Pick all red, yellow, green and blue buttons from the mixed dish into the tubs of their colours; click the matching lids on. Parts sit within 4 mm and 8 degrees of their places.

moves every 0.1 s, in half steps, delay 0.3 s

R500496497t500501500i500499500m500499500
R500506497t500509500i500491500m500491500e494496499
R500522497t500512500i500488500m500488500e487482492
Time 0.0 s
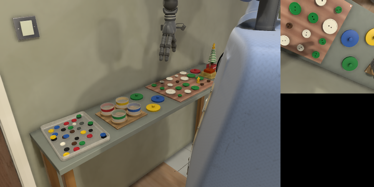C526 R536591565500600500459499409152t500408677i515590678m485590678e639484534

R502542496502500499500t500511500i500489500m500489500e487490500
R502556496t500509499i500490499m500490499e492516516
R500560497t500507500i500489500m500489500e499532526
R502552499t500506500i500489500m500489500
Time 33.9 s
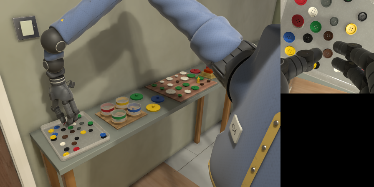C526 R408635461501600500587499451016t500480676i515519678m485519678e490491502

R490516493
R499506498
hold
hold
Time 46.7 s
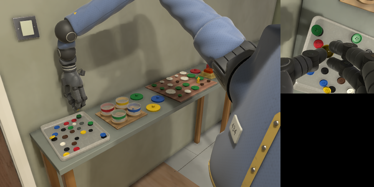C526 R420630492499600500583500444000t500488676i515512678m485511678e515493520

R580498558500496497500e570496520
R582498556503496498500e558454491
R585494551503494498500e549422469
R597494547502494499500e558422467
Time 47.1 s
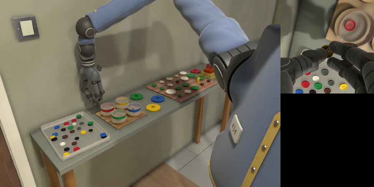C526 R437630506499600499585500448000t500488676i515512678m485511678e535498531

R599498539e571464492
R590508530500496500500e572504514
R566520521e548520517
R534526509502496499500e514518512
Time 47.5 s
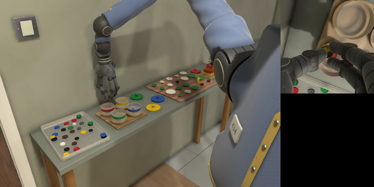C526 R458630519500600500587500451000t500488676i515512678m485510678e553483527

R513520500t500503499i500497499m500498499
R505508496t500499500i500501500m500502500
Rt500494500i500505500m500506500
R503494498t500492500i500507500m500508500
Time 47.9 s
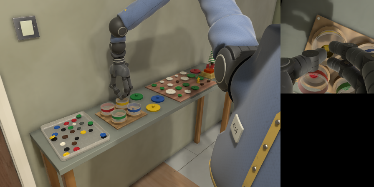C526 R469635523500600500588500453000t500488676i515512678m485510678e560486530

hold
R502496499
hold
hold
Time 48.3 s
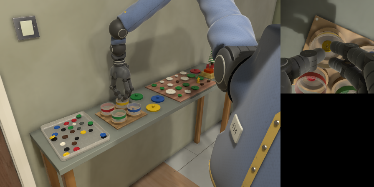C526 R470635522500600500588500453008t500484676i515515678m485515678e560486529

hold
R500498497
hold
hold
hold
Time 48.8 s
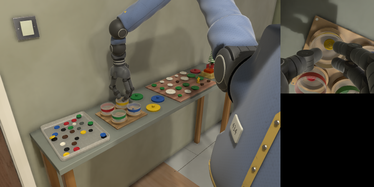C526 R470635523500600500588500453016t500480676i515518678m485518678e560486529

R492482493
R482472486
R461470471500498500500
R443476460500496500500
R423484450500494500500
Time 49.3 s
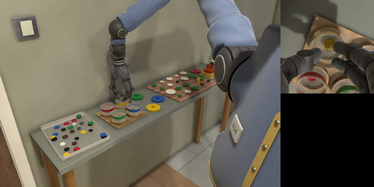C526 R468634522500600500588500453016t500480676i515518678m485518678e559485529

R411492444500494500500e410508490
R409496441500494500500e403504480
R411498441498494501500e404504474
R411500441498494501500
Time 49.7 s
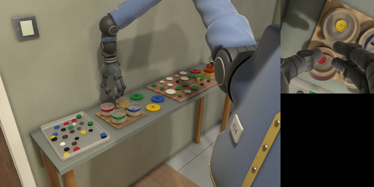C526 R457630515500600500590500456016t500480676i515518678m485518678e550486528

R410500442500494503500
R409504441500496503500
R409506441500496503500
R410510442500494503500
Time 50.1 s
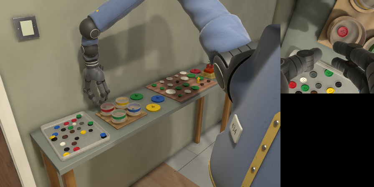C526 R436631501501600500592499460016t500480676i515518678m485518678e524484519

R414516444500494503500
R426524450500494503500
R443530463500494503500
R466530478
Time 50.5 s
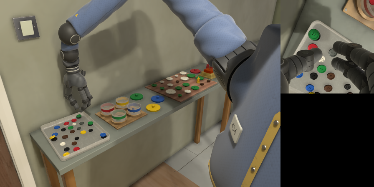C526 R416633489501600500593499464016t500480676i515518678m485518678e504485509

R484524489
R498512497
hold
hold
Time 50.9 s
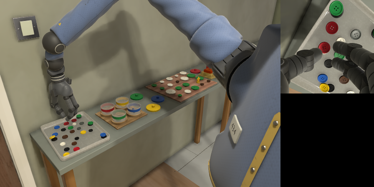C526 R406640482501600500594499467016t500480676i515518678m485518678e494489503

hold
R502498499
hold
hold
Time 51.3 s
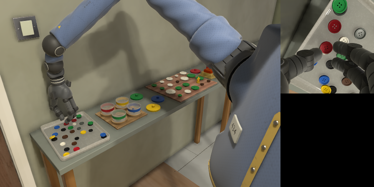C526 R405641482500600500594500467016t500480676i515518678m485518678e494489504

hold
R504506502500494500500
R504516505500490500500t500504500i500497500m500497500
R502518503500492500500i500496500m500496500
R500512500t500504500
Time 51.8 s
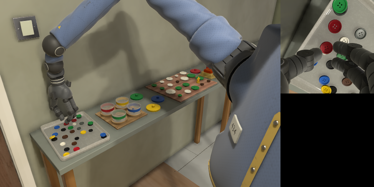C526 R405642482500600500594500467016t500480676i515518678m485518678e493490504

Rt500504500i500496500m500496500
Rt500504500i500496500m500496500
Rt500504500i500496500m500496500
R502494499t500504500i500496500m500501500
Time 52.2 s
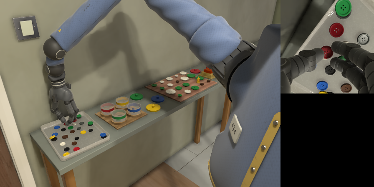C526 R405646483500600500596500472008t500484676i515515678m485515678e492491504

R502486499t500504500i500496500m500501500
R504472499i500496500
R508454501t500501499i500499499m500498499
R514448502t500503498i500498499m500495499
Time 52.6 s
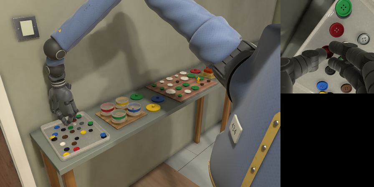C526 R405645483500600500596500472001t500488676i515511678m485512678e492491504

R512462503t500506497i500496498m500492498
Rm500493498
Rt500504498i500498499m500495498
hold
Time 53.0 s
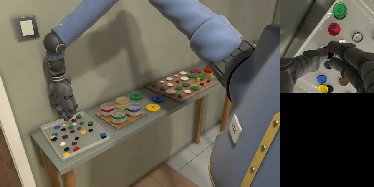C526 R407637483500600500596500472000t500489676i515509678m485514678e497486505

R504494499
R517484502i500499499
R531474512500502500500t500504498
R552472523500508500500t500503499
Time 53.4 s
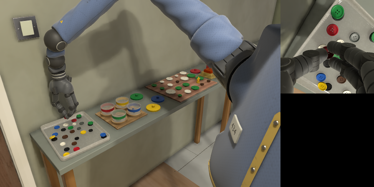C526 R407636484500600500596500472000t500489676i515509677m485513678e497486504

R569476533500514500500m500496499
R581484539500516500500
R585488541502518499500i500500501m500497499
R587492540500518497500i500499500m500496498
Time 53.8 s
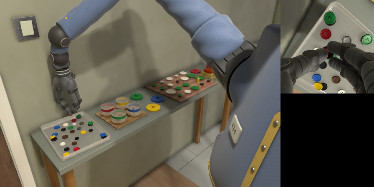C526 R415632487500600500595500468000t500489676i515509677m485513678e508484510

R587494540500516497500
R588498542502516499500t500504498
R585500541502518499500
R573508535500518497500
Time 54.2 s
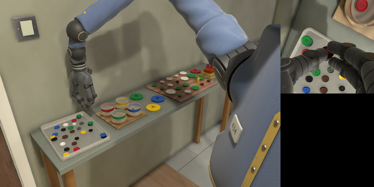C526 R432630496500600500590500456000t500489676i515509677m485513678e526485521

R559516529500516497500
R535522517502510499500
R519520506
Rt500501499i500501500m500498499
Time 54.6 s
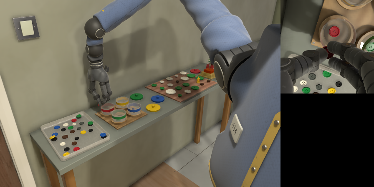C526 R448632505500600499584500446000t500489676i515509677m485513678e541490528

Rt500495500i500506500m500502499
Rt500491501i500509501m500505500
R502496499500502500500t500491501m500506500
Rm500504501
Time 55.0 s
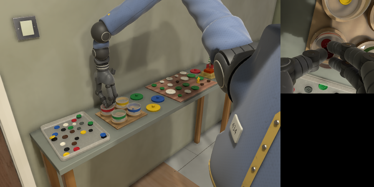C526 R451636507500600500582500443000t500489676i515509677m485513678e542491530

Rt500498500m500502500
hold
Ri500501500
R502496496
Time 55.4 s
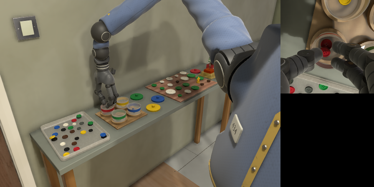C526 R452636507500600500582500442015t500480677i515517678m485518678e542491530

R502494496
hold
hold
hold
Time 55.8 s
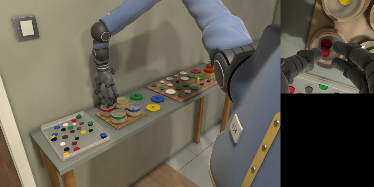C526 R452635506500600500582500442016t500480677i515518678m485519678e542491530

R496488488
R491482477500502500500
R479480458500508500500
R470486443500514500500
R461492427500516500500
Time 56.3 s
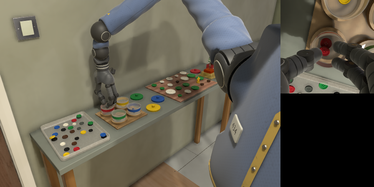C526 R451635506500600500582500442016t500480677i515519678m485519678e542491529

R458498419500516500500
R457500415500518503500
R457502415500518503500
R455506416498516501500
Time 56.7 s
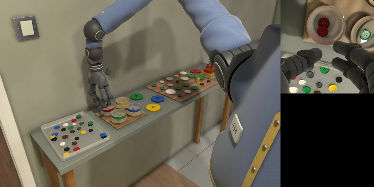C526 R444632493501600500576500435016t500480677i515519678m485519678e529488524

R456514418498516501500
R462522429498518501500
R471526444498516501500
R483526468498512501500
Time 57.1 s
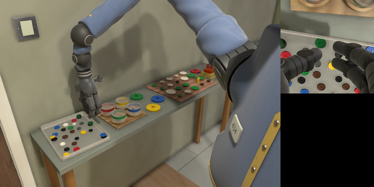C526 R436634477501600501568500427016t500480677i515519678m485519678e518487518

R494522485
R501510494
R503502498
hold
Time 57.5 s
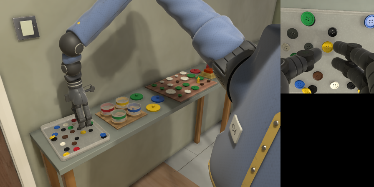C526 R429640466501600500560500420016t500480677i515519678m485519678e505489512

hold
R503512500
R506524501t500505500i500495500m500496500
R506526501i500494500m500495500
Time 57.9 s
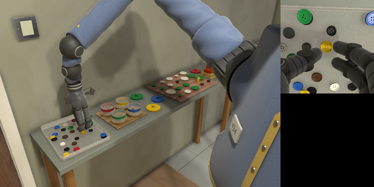C526 R429641465501600500559500420016t500480677i515519678m485519678e504490512

R503516498t500505500
R503506498t500505500i500494500m500495500
Rt500505500i500494500m500495500
Rt500505500i500494500m500495500
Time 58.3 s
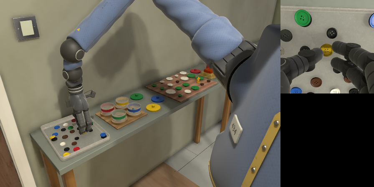C526 R429646465501600500559500420010t500483677i515516678m485516678e503492513

R502494499t500504500m500495500
R502486499t500502499i500498499m500498499
R502472499t500505497i500496497m500497498
R505450504t500508496i500494497m500495497
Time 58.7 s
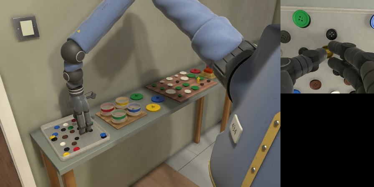C526 R429647465500600500559500420000t500489677i515510679m485512678e502493513

R509438508i500493497m500494497
R509454508
hold
R502498499
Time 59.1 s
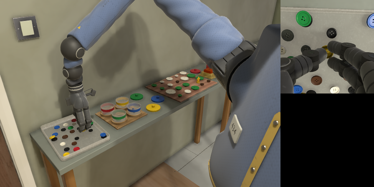C526 R430642466500600500559499420000t500488677i515510678m485511678e505490513

hold
R503492500
R504474509t500507497i500494497m500495498
R507458522
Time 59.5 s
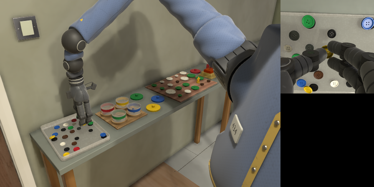C526 R430636467500600500559499420000t500488677i515509679m485511678e509488514

R513458550500502500500t500506497
R518466578i500495498m500496498
R521480599500504500500
R524490602502504499500t500506498
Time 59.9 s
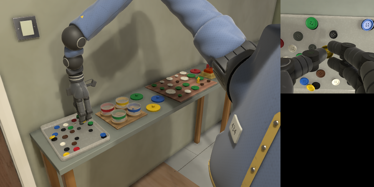C526 R431631471500600500559500419000t500488677i515509678m485511678e515486516

R523496605502504499500
R524498607
R529498606503504500500e546516525
R537496600t500505498
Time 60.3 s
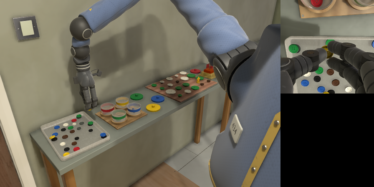C526 R435628488500600499557499418000t500488677i515509678m485511678e526488522

R556496583502504499500e556492511
R579498563e559468496
R598500542504504499500e567458490
R603506525e572476499
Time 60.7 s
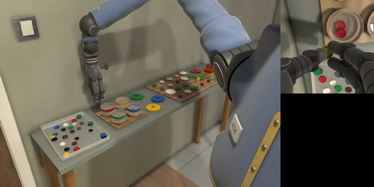C526 R441628513500600499555499417000t500488677i515509678m485511678e541491529

R595518517502504499500e563496508
R574528512
R545530507
R521526502i500496498
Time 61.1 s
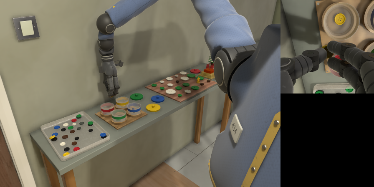C526 R458629521500600500553500415000t500488677i515509678m485511678e553485528

R509512498t500502498i500499499m500499499
Rt500496499i500505499m500504500
Rt500492500i500509500m500507500
R502494499i500509500
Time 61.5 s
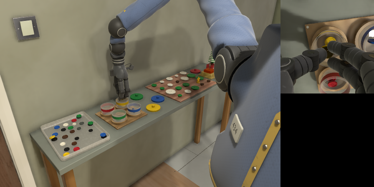C526 R469635523500600500552500415000t500488677i515509678m485511678e560486530

hold
hold
hold
hold
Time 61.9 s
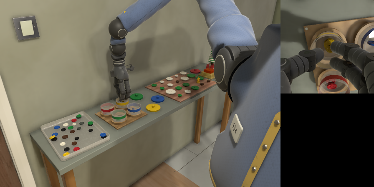C526 R470635523500600500552500415012t500482677i515516678m485516678e560486530

hold
hold
hold
hold
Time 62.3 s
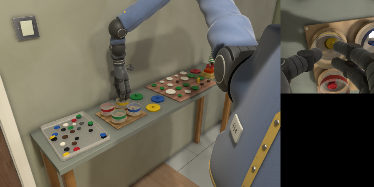C526 R469635523501600500552500415016t500480677i515519678m485518678e560486530

R494484492
R485472484
R466470468500502500500
R448476454500504500500
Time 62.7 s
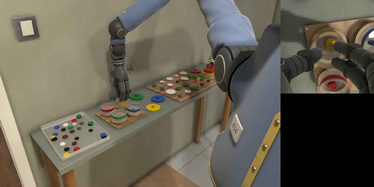C526 R469635523501600500552500415016t500480677i515519678m485518678e560486530

R431486441500504500500e433510497
R424492434500504500500e421510491
R420496430500504500500e415508486
R419498428500504503500e413506480
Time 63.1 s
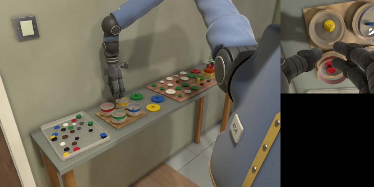C526 R461630516501600500551500414016t500480677i515519678m485518678e555486529

R420498430500504503500
R420500432
R419504431498504501500
R419508431
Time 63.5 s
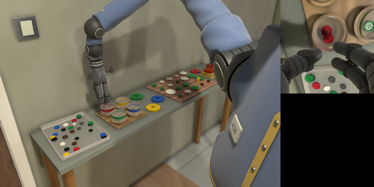C526 R444630502501600500548500413016t500480677i515519678m485518678e537486524

R422512431500504503500
R424516434
R435524443500504503500
R449530455
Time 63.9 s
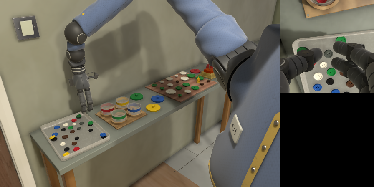C526 R426632487501600500547500411016t500480677i515519678m485518678e517485516

R468530474
R486524488
R496512495
hold
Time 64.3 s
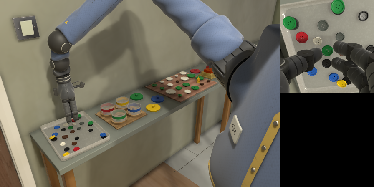C526 R413638476501600501545500410016t500480677i515519678m485518678e500487507

hold
hold
hold
R503496500500502500500
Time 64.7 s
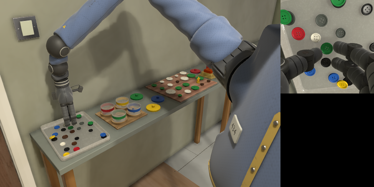C526 R412641475500600500545500410016t500480677i515519678m485518678e497489506

hold
R503498500
hold
hold
hold
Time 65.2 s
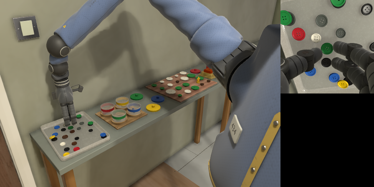C526 R412641475500600500544500410016t500480677i515519678m485518678e497489506

R500510497
R499524496t500505500i500496500m500496500
R499526496t500506500
R500516497i500496500m500496500
Rt500506500i500495500m500495500
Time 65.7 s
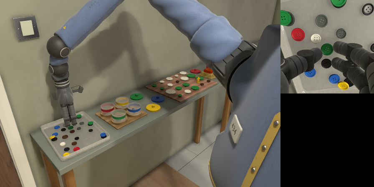C526 R412644475500600500544500410015t500481677i515518678m485518678e495491506

Rt500505500
Rt500505500i500496500m500495500
R503496498t500504500i500495500m500501500
R503486498t500501500i500499500m500499500
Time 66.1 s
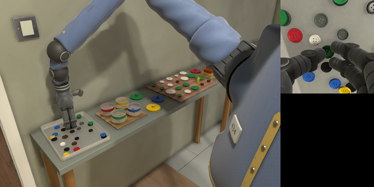C526 R412647475500600500544500410004t500487677i515514678m485513678e494492506

R503472498t500504498i500498499m500497499
R510450500t500506497i500496498m500495498
R516438501
R513454500
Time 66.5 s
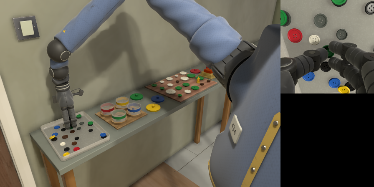C526 R412644475500600500544500410000t500490677i515512678m485513679e496491506

R506480498t500507497m500494498
Ri500495498
R499498498
Rm500493497
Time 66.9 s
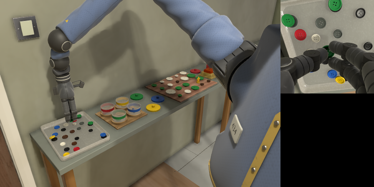C526 R414636475500600500544500410000t500490677i515512678m485513679e500487507

hold
hold
R503496498t500508496
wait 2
Ri500494497
